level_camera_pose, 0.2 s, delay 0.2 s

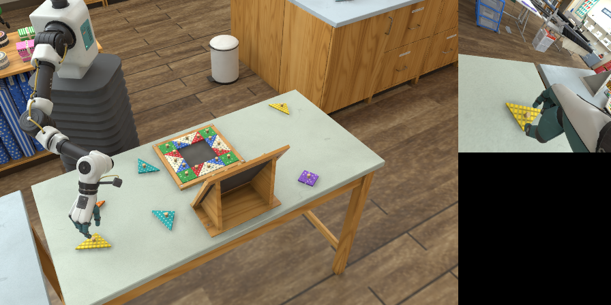R -485 1117 843, 0 100 0, -30 0 -95, 22, tips 15 21 124, 15 73 126, 7 43 74, -10 40 66, -22 39 59. Base. Camera 1182, -2 68 74, 100 2 0
R379779461500600500470500405022t500500500i500500500m500500500r500500500l500500500 B500500500

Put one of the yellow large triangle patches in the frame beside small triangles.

R377781458500600500470500405022i499500499
